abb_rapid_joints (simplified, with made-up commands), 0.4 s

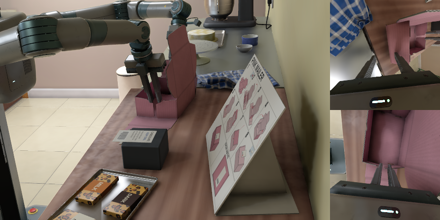R joints 109 26 -108 94 -73 64 -20, 657 -52 80, 11 24 -96, 99 -11 8, 20. L joints 92 51 -87 81 -60 82 -157, 661 272 86, -6 -52 -85, -10 -85 52, 70. Torso joints 650. Base. Camera 1027 -1434 619, -22 90 -38, 98 21 -6
T_ROB_R: MoveAbsJ [108.5,26.2,-108.0,94.2,-73.4,64.0,-20.4], v10, fine, tool0;
T_ROB_R: g_MoveTo 19.7;
T_ROB_L: MoveAbsJ [92.4,50.6,-87.1,81.4,-60.5,81.6,-156.9], v10, fine, tool0;
T_ROB_L: g_MoveTo 70.5;
Set_torso [650.2];
Set_base [0.0,0.0,0.0];

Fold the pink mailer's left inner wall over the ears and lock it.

T_ROB_R: MoveAbsJ [107.8,26.1,-109.2,96.6,-77.1,61.4,-17.5], v30, fine, tool0;
T_ROB_R: g_MoveTo 20.5;
T_ROB_L: MoveAbsJ [92.4,49.7,-86.9,82.2,-60.7,80.9,-155.3], v40, fine, tool0;
Set_base [-0.1,-0.1,0.0];
